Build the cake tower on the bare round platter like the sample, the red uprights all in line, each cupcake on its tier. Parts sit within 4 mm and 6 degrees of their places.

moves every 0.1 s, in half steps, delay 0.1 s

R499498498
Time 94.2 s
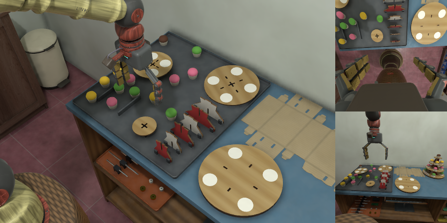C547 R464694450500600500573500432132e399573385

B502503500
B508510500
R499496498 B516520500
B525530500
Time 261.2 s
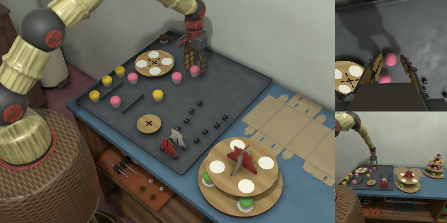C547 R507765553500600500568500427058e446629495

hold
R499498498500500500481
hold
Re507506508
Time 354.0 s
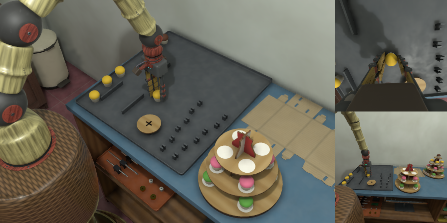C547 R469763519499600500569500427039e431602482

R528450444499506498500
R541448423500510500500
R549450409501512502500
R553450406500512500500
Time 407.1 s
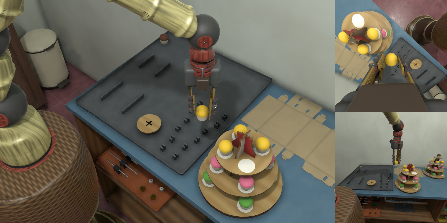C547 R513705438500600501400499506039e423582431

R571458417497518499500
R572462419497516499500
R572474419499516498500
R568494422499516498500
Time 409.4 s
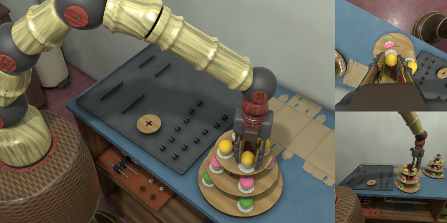C547 R539722409500600500403500526039e448599420

R496506499
R496508499
R496508501
R496504501500500500512
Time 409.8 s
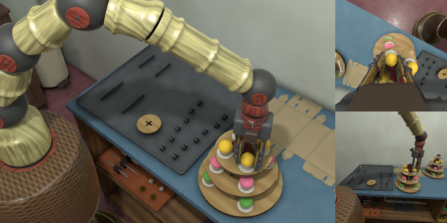C547 R539724409500600500403500526039e448600419

R496500499
R496498499
hold
hold
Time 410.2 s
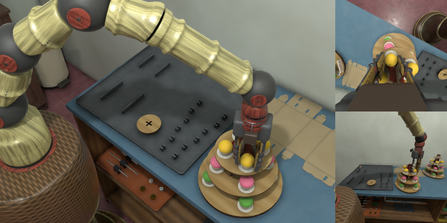C547 R538725409500600500403500526046e448600419

hold
hold
hold
R497484499
R497470499
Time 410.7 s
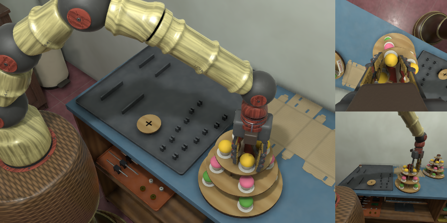C547 R538724409500600500403500526051e448600419

R497442499
R494420502
R489400510
R474404524500498500500
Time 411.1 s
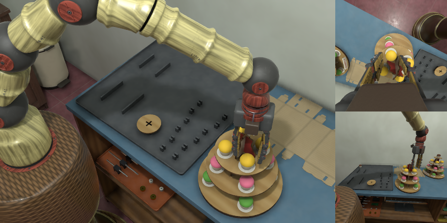C547 R538710410500600500403500526051e443594420

R452434544500494500500
R432472561500492500540
R423508571501492502540
R421528573501492502540
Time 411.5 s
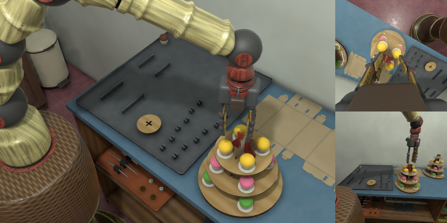C547 R526702421501600499402501521051e431586426

R423538573501492502540
R423538571501492502540
R423536571500492500540
R423538571502490499539
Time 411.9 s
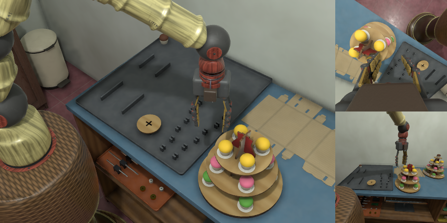C547 R511711436500600499401500516076e423583431

R423538571503490501500
R425538570503492501500
R425538570501492502500
R423536571500492500500
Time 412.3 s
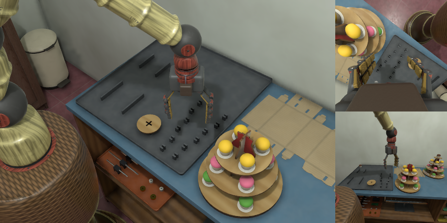C547 R495719451500600499400500509106e416581436

R423538571502492499500
R425536572503492501500
R423538571503492501500
R425538572503492501500
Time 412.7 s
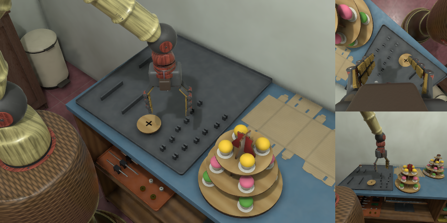C547 R480728465500600499400500503106e412581442

R426544567503492501500
R433552563503492501500
R442568553502494499500
R455582543502494499500
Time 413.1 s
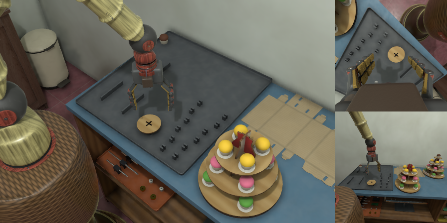C547 R466739478500600499400500498106e412584450

R471588527
R487584513
R496562501503500501500
R499538498
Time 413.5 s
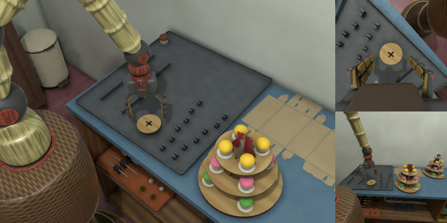C547 R462757482500600499400500496106e421593458

R499514498
hold
hold
R499498498
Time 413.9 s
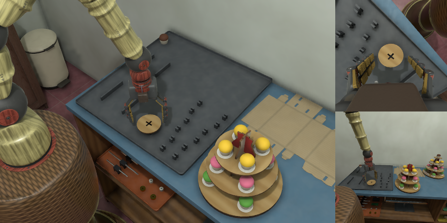C547 R461759482500600500400500496106e423594458

hold
R501498497
R501498497
R501500497
hold
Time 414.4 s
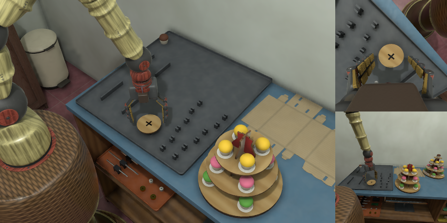C547 R462759482500600500400500496106e423595458

hold
hold
R497502499
R497512499
R499524498
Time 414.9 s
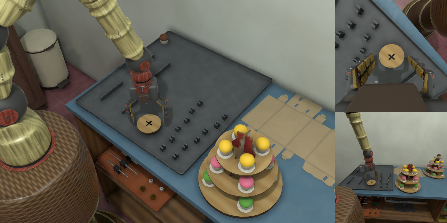C547 R462760482500600500400500496106e424596459

R499532498
R499528498
R497518499
R498506501
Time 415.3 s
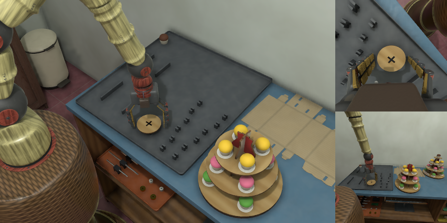C547 R462766482500600500400500496106e428600461

R497500499
hold
R499496498500500500476
hold
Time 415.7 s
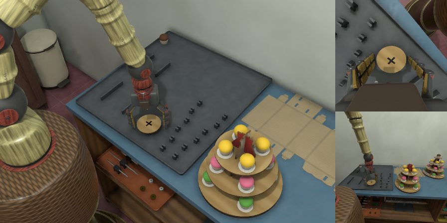C547 R462767482500600500400500496106e428600461

hold
hold
R497498499
hold
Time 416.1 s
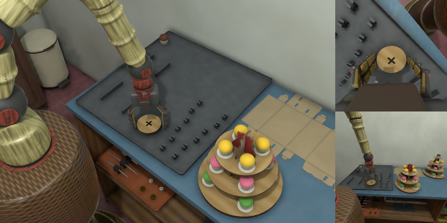C547 R462767482500600500400500496090e428600461

hold
hold
hold
R499498498500500500492
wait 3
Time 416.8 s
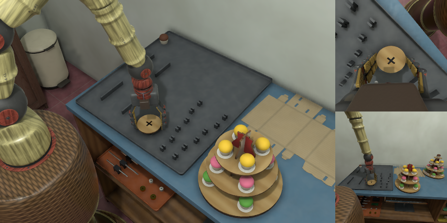C547 R462767482500600500400500496088e428600461

hold
hold
R497486499
R499472498
R508448493
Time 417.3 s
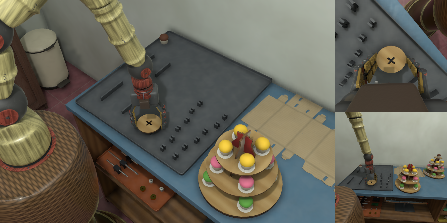C547 R462765482500600500400500496088e427598460

R520430483497500499500
R541424465496500499500
R561430450492500501500
R574438443490502501500
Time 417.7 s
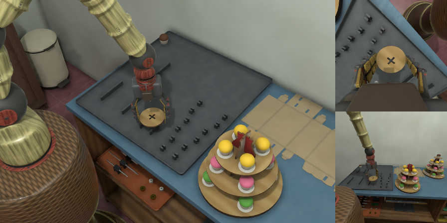C547 R470751476500600498400500496088e422591453

R577440442489502499500
R575440441489500499500
R572438440490500497500
R572436440489500498500
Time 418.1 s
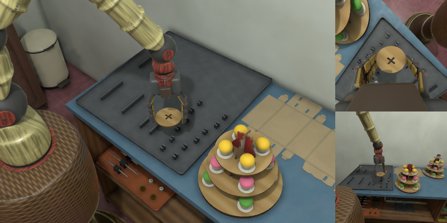C547 R485739464500600492400500497088e423588446

R573436441489500499500
R576438443489500499500
R575438441490500497500
R573438441490500497500
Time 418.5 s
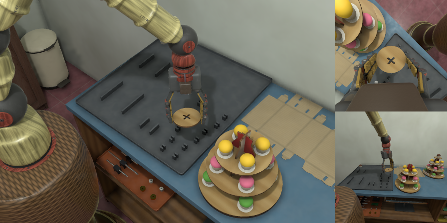C547 R501726452501599486400500497088e425587442

R573436441491500499500
R571438442489500499500
R571438442489500499500
R572438444489500498500
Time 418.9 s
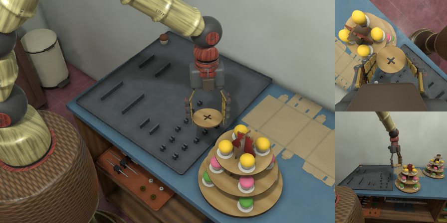C547 R516714440501598480400500497088e429587438

R574438443490500497500
R571440442490500497500
R569448443491500499500
R558486453491500499500
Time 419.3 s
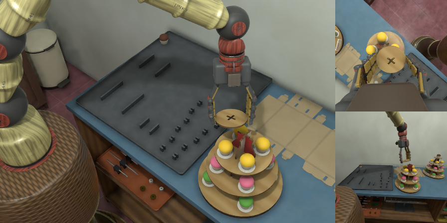C547 R532702429501597474400501497088e436590435

R542524467
R520542483
R504530494
R494514500
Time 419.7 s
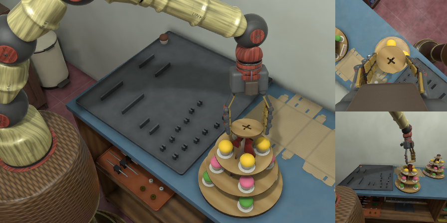C547 R538709424501596471400501498088e442595435

R494502502499500498500
hold
hold
hold
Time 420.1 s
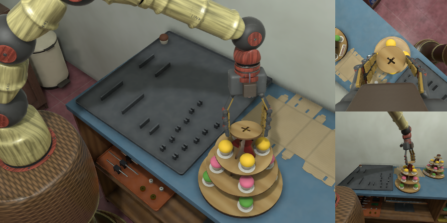C547 R538709424502596471400501498088e443595435

hold
R494494500
R492494501
hold
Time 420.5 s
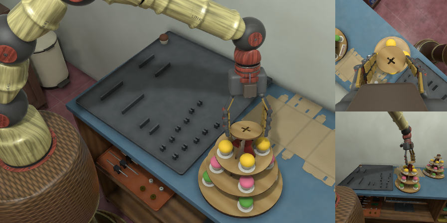C547 R538709424502596471400501498088e442595435

R496496501
hold
hold
R497500499
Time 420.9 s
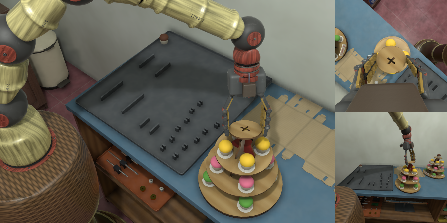C547 R538709424502596471400501498088e442595435

R496504499
R496508499
R497508499
R497506499
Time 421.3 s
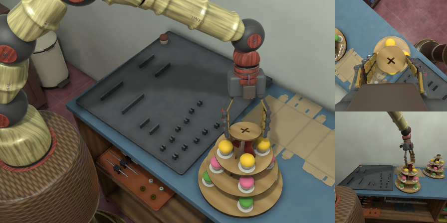C547 R538711424502596471400501498088e443596435

R497504499
R497500497
R496498495
R496498495
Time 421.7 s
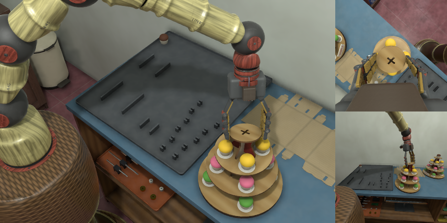C547 R538712424502596471400501498088e443596435

R496498495
R498498494
hold
R497500499503500501500
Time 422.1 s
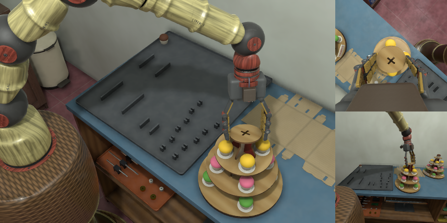C547 R538712423502596471400501497088e443596434

R496500499506500500500
R496502499517502501500
R495506497526502502500
R497506497530500502500
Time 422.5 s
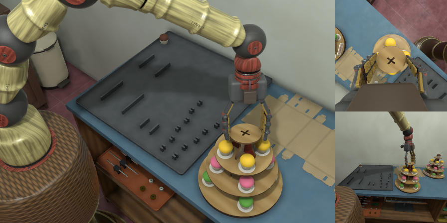C547 R538713423501598482400501498088e443595431

R497508497530500500500
R497508497523500500500
R496508499517500501500
R496508499511500501500
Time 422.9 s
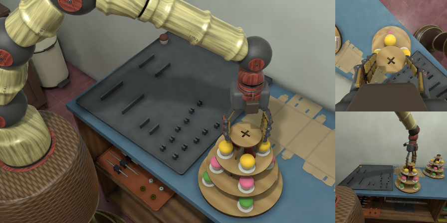C547 R538713423500600498400500498088e444596426

hold
R496506499
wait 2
R496498499
R496492499498502501500
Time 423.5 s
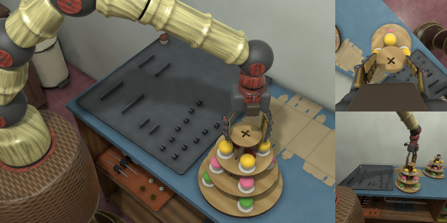C547 R538713423500600500400500498088e444596425

R496488499494502500500
R496486501491500499500
R495488504489498498500
R495492504487498498500
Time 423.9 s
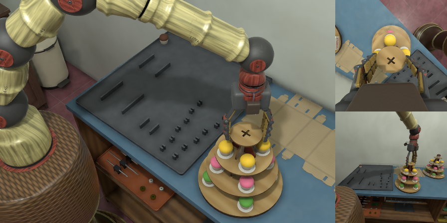C547 R538712423500600496400500499088e442595427

R497494503487500500500
R498494501487500500500
R498494501487500500500
R496492501487500498500
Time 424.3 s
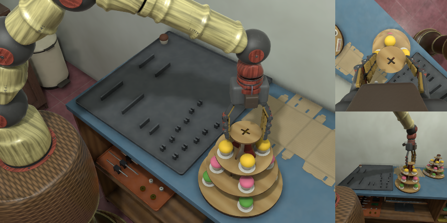C547 R538711423501599487400501498088e442595430

R494492502487500498500
R497492503487500500500
R497494503487500500500
R499494503489500499500
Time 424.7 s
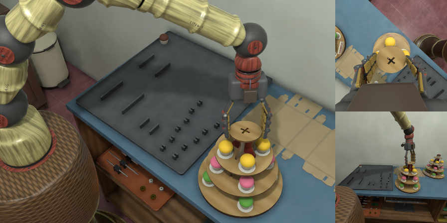C547 R538710424501598478400501498088e443595433

R496494501489500499500
R496492501491500499500
hold
hold
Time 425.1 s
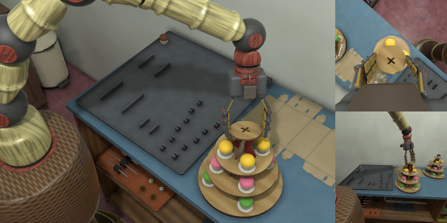C547 R538710424502596471400501498088e442595435

hold
R497504497500498500500
R497510497
R495512497
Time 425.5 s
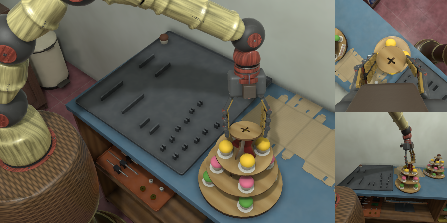C547 R538711424502596471400501497088e443596435

R497506499
R497500497
Re508498499
R496496495
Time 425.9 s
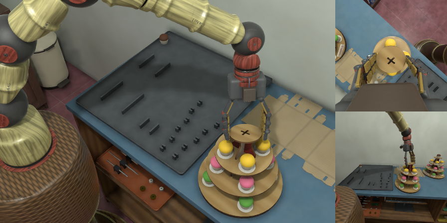C547 R538712423502596471400501497088e443596434

R498496494
R498498494
hold
R496498499502500499500
